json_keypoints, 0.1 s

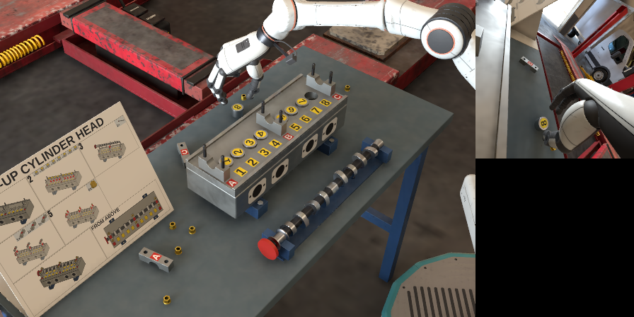R 789 -336 69, 4 -13 -99, 98 22 1, 52, tips 21 30 177, 34 103 178, 9 103 178, -14 57 94, -30 55 85. Base. Camera 691 1104 1178, 5 -73 -68, -100 -7 0
{"arm": {"points": [783.6, -320.1, 187.5, 753.2, -343.6, 68.2, 823.8, -327.7, 69.0], "thumb": [21.0, 29.5, 176.6], "index": [33.8, 103.0, 177.5], "middle": [9.0, 103.4, 178.0], "ring": [-14.0, 57.1, 93.7], "little": [-30.3, 55.1, 84.6]}, "base": [0.0, 0.0, 0.000]}

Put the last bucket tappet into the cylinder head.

{"arm": {"points": [782.1, -320.0, 179.1, 752.6, -343.4, 59.6, 823.1, -327.1, 60.9], "thumb": [21.1, 29.0, 176.6], "ring": [-14.1, 57.6, 93.3], "little": [-30.7, 55.8, 83.7]}}
